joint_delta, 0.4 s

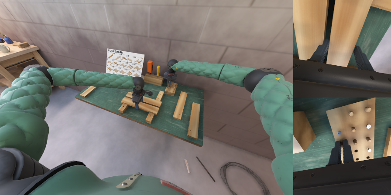R joints 85 24 -100 77 -92 77 -113, 907 -54 51, 0 0 -100, -22 -98 0, 7. L joints 81 49 -99 122 75 -80 -27, 623 164 49, 0 0 -100, -98 22 0, 61. Torso joints 680. Base. Head 11 45. Camera 146 17 640, 68 13 -72, 18 -98 0

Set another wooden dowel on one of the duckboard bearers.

R500500500500500500500493 L521546522498536484524512 E500500
